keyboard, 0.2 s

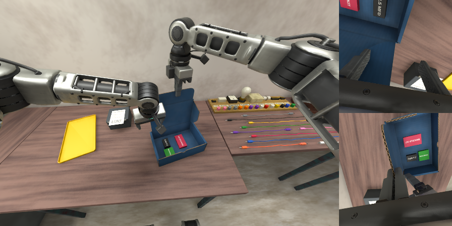R 33 264 398, -1 100 2, 33 2 -94, 2. L -85 383 332, -11 94 32, -94 0 -34, 90. Base. Camera 538, 0 69 72, 100 0 0

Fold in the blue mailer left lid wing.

R> x2 L> s2
